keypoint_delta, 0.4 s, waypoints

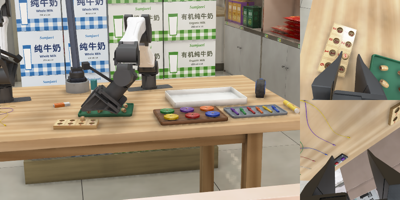R -509 374 1662, 15 88 -45, 94 -27 -21, 75. L -228 437 1606, -67 74 -5, -8 -1 100, 34. Camera 496, 0 25 97, 100 2 0

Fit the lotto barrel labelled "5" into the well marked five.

L515449532499502495500500495
